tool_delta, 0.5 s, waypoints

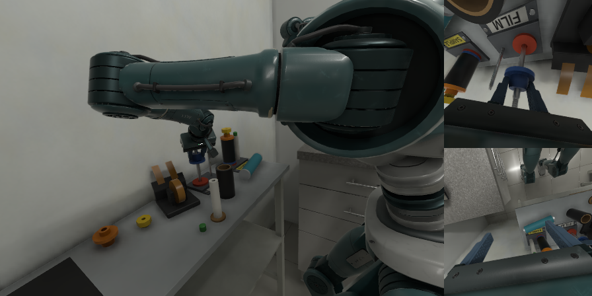R 257 68 814, 0 100 0, -61 0 -80, 110. L -123 255 727, -24 76 61, -93 0 -37, 37. Base. Camera 385, -3 31 95, 99 11 0

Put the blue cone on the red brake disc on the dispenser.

R500500500 L550500556500500500495 B500500500
